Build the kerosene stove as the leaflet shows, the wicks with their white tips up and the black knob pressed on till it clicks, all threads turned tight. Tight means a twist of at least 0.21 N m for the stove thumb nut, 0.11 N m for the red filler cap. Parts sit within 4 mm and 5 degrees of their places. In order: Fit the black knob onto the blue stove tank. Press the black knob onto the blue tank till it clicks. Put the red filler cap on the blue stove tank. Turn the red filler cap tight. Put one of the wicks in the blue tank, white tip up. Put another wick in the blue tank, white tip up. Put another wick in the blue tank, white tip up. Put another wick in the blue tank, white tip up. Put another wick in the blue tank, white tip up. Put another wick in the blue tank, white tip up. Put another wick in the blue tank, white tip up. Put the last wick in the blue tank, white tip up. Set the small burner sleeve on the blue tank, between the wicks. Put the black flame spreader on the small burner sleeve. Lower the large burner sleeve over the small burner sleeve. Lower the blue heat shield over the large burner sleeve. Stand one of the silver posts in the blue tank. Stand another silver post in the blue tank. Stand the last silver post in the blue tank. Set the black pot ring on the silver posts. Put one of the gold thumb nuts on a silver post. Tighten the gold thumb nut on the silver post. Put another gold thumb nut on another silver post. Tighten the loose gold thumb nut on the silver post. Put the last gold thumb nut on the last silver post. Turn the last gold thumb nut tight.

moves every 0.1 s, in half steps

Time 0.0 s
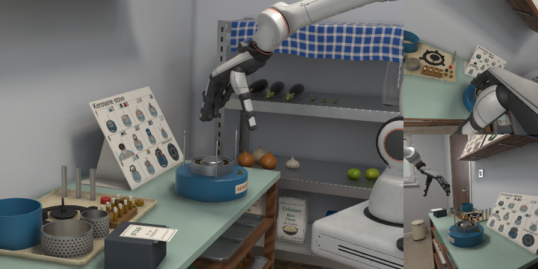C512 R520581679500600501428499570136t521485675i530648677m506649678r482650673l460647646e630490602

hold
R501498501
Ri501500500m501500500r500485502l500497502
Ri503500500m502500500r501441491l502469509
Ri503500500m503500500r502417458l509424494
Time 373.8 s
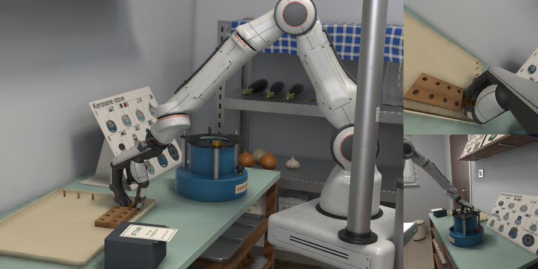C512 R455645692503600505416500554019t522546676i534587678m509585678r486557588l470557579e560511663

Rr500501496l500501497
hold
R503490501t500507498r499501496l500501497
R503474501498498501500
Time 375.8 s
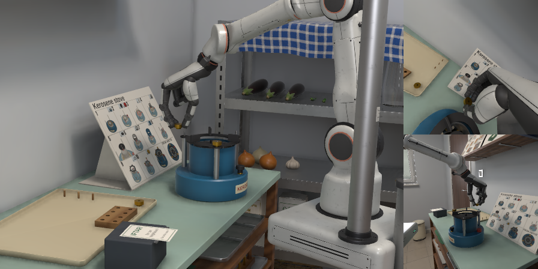C512 R488596746501600504408499539018t522547676i534587678m508585678r486561580l469559572e590502665

R525482541
R514504524
R509514509502500499500
Rt500507498
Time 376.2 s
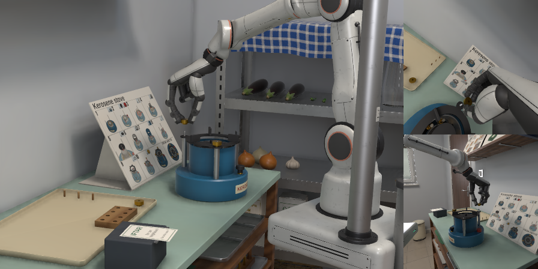C512 R491595752502600504407500538018t522547676i534587678m508585678r486561580l469559572e589503667

Rt499506499i499496499m500496499
hold
Rm500497499
Rt501507498
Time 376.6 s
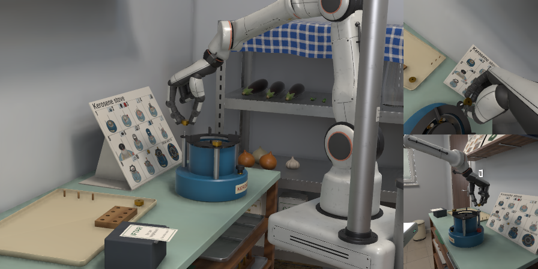C512 R492595752502600505407500538018t520546677i534586678m509585678r486561580l469559572e590503667

hold
R499498498
hold
hold
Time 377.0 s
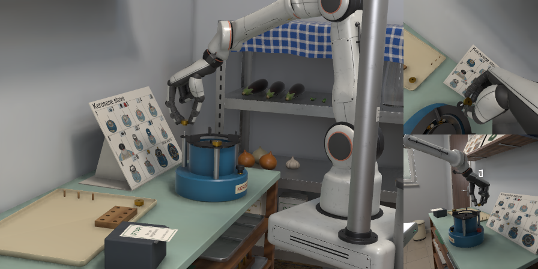C512 R491595752502600505407500538018t521546676i534587678m509585678r486561580l469559572e589503667

hold
R502500499
R501504497502500499500
R500508496
R503510496
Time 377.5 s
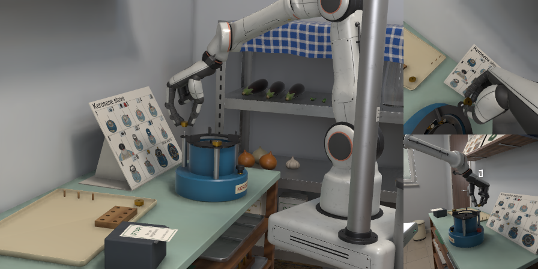C512 R491597752503600505407500538018t521546676i534587678m509585678r486561580l469559572e589503667

R504510498
R502510499
R502508499
R502506499
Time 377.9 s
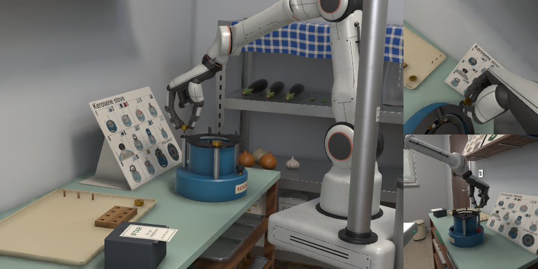C512 R491599752503600505407500538018t521546676i534587678m509585678r486561580l469559572e589503668

R502504499
R502504499
R502504499
R503506501
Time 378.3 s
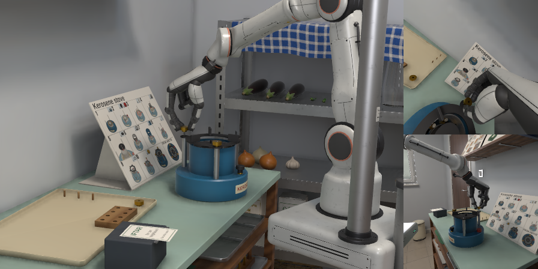C512 R491601752503600505407500538018t521546676i534587678m509585678r486561580l469559572e589503668

R503510501
R502510499
R502508499
R502506499
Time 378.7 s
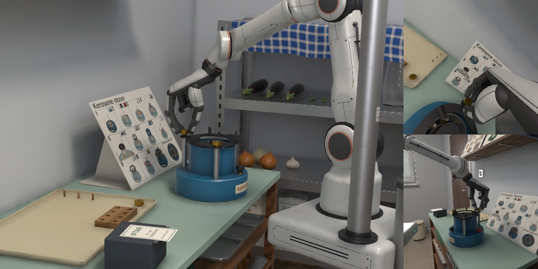C512 R491603752503600505407500538018t521546676i534587678m509585678r486561580l469559572e588503669

R502504499
hold
hold
R503502501495500503500t500505499i500497499m500498499
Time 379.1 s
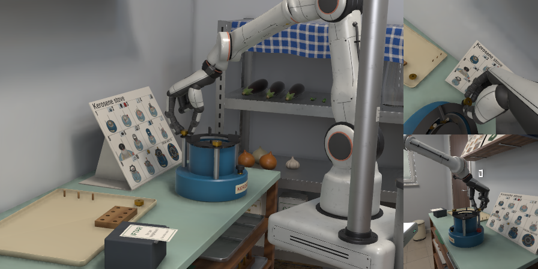C512 R491603752502600505407500538018t521546676i534586678m509585678r486561580l469559572e588503669

R502504504489500505500t500501500i500499500m500499500
R502502504491500504500t500499500i500501500m500501500
Rt500499500i500502500m500502500
Rt500498500i500503500m500503500
